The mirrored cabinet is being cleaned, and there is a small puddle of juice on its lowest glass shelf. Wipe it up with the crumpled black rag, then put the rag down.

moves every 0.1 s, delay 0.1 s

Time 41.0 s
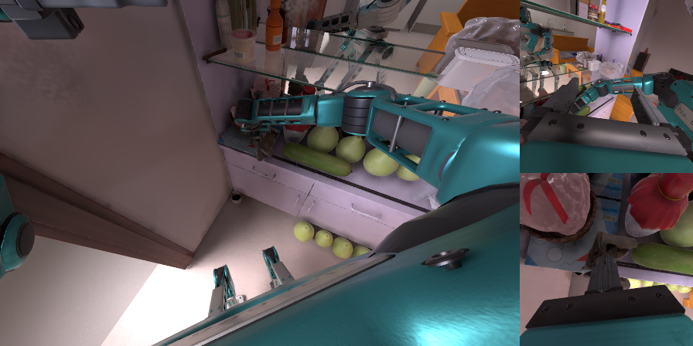C557 R504629386521584550598483487004e554557327 L481508310597507525525499403094e403566265

R503528521496498516500
R501529514498498511500
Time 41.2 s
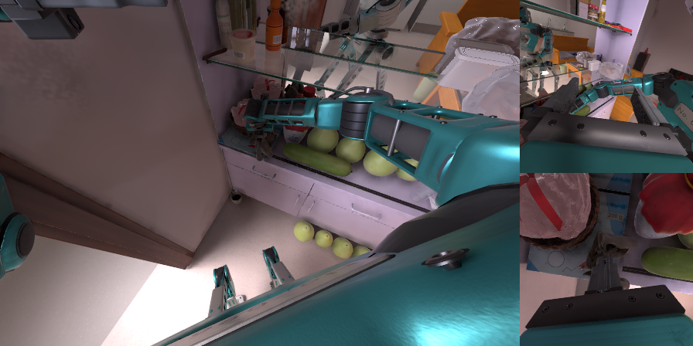C557 R505635392511587547599493489004e554559326 L481508310597507525525499403094e403566265

R502531508
R500532504
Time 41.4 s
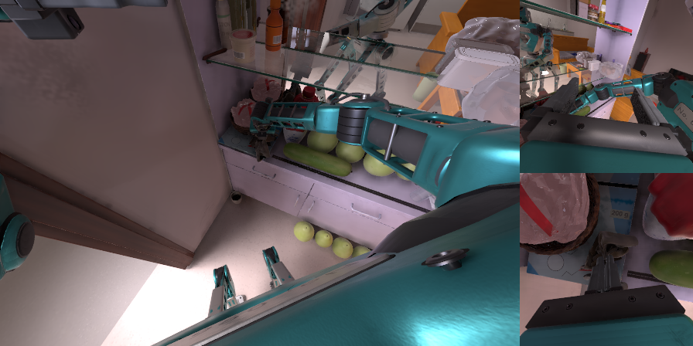C557 R506642395505589546600500491004e553562324 L481508310597507525525499403094e403566265

R500531501
R500520499
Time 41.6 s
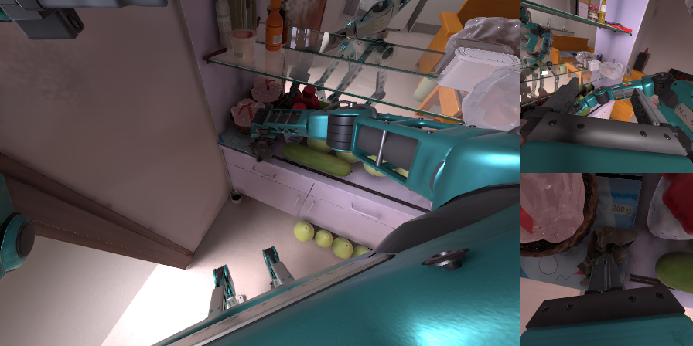C557 R506649396505588546600500491004e548565322 L481508310597507525525499403094e403566265

hold
hold
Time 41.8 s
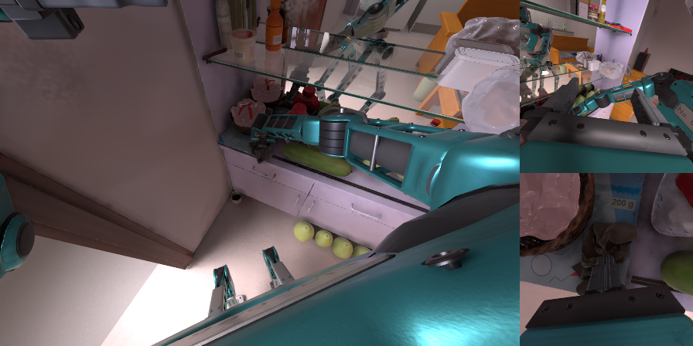C557 R506652395505588547600500491004e544567321 L481508310597507525525499403094e404566265

hold
hold
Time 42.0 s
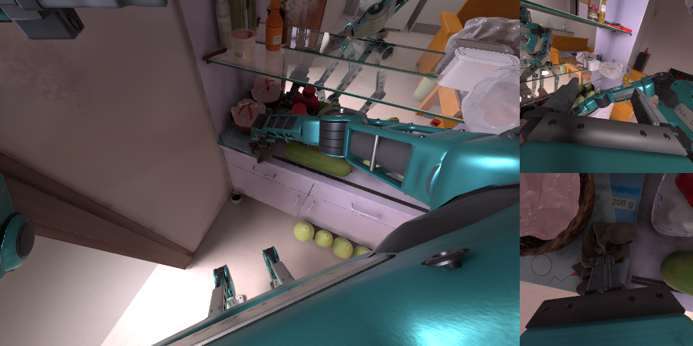C557 R506652395504588547600500491004e544567321 L481508310597507525525499403094e403566265

R500500500500500500540
R500500500500500500540
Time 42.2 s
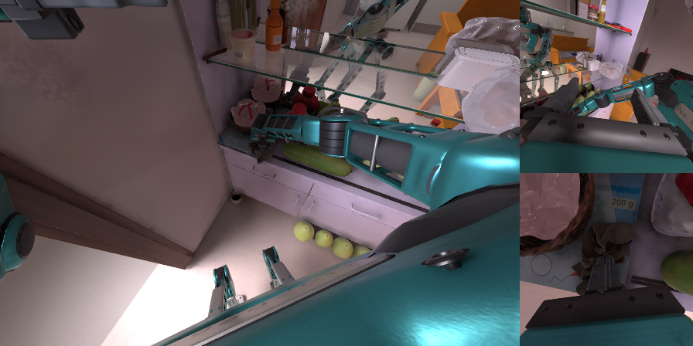C557 R506652395504588546600500491004e544567321 L481508310597507525525499403094e403566265

R500500500500500500540
R500500500500500500533
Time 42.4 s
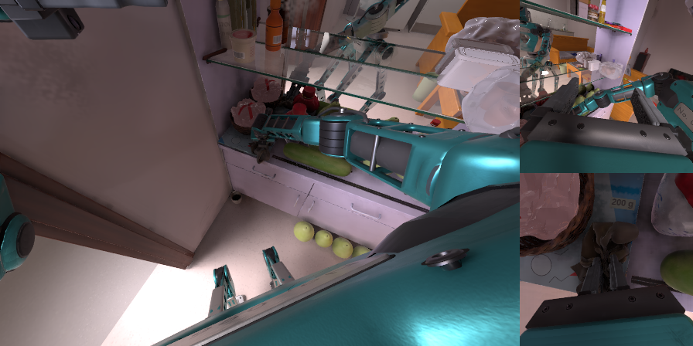C557 R506652395504588547600500491026e544567321 L481508310597507525525499403094e403566265

hold
hold
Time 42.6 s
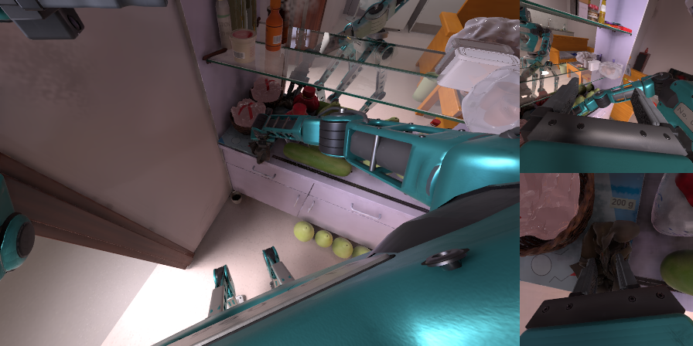C557 R506652395504588547600500491044e544567321 L481508310597507525525499403094e403566265

hold
hold
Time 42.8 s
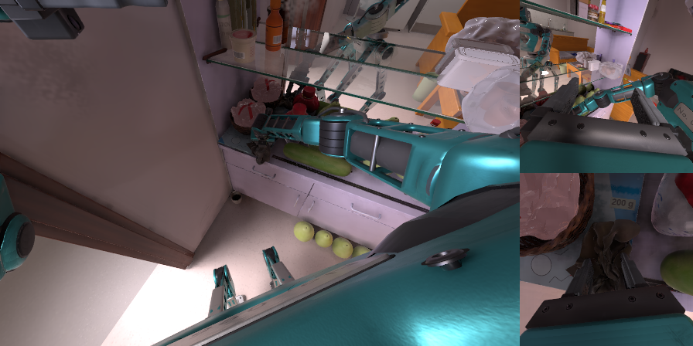C557 R506652395504588547600500491050e544567321 L481508310597507525525499403094e403566265

R500498498500500500512
R498487491
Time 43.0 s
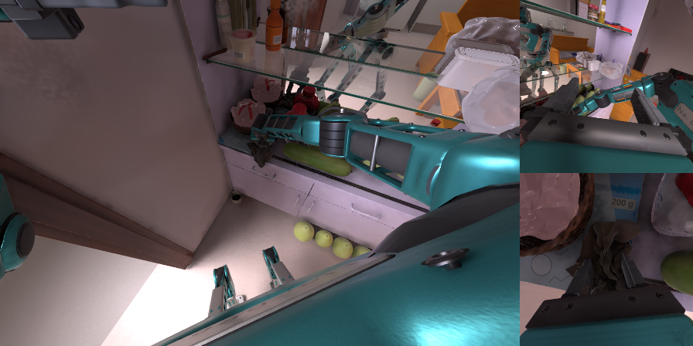C557 R506652395504588547600500491058e545567321 L481508310597507525525499403094e404566265

R497474484500500500514
R496467477
